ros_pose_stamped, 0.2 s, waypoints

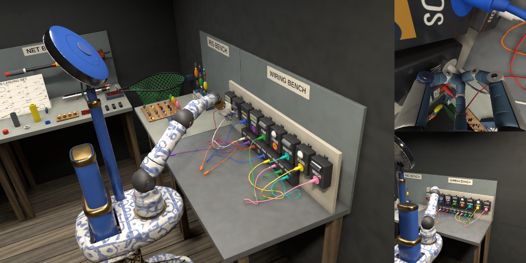R 705 389 985, 57 36 -74, -82 24 -52, 0, tips 0 -5 130, 8 5 134, -7 5 134. Base. Camera -95 -1289 1930, 28 83 -49, 92 -37 -10
pose: {position: {x: 0.7053, y: 0.3892, z: 0.9853}, orientation: {x: -0.616, y: 0.700, z: -0.060, w: 0.358}}
gripper: {position: 0.0000}
thumb: {thumb_x: 0.0000, thumb_y: -0.0049, thumb_z: 0.1295}
index: {index_x: 0.0083, index_y: 0.0051, index_z: 0.1344}
middle: {middle_x: -0.0074, middle_y: 0.0053, middle_z: 0.1338}
base: {forward: 0.0000, left: 0.0000, turn_left: 0.000}

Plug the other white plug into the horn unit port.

pose: {position: {x: 0.7053, y: 0.3891, z: 0.9839}, orientation: {x: -0.612, y: 0.697, z: -0.070, w: 0.367}}
gripper: {position: 0.0064}
thumb: {thumb_x: 0.0000, thumb_y: 0.0017, thumb_z: 0.1236}
index: {index_x: -0.0130, index_y: -0.0074, index_z: 0.1157}
middle: {middle_x: 0.0122, middle_y: -0.0070, middle_z: 0.1157}
base: {forward: -0.0001, left: -0.0001, turn_left: 0.000}
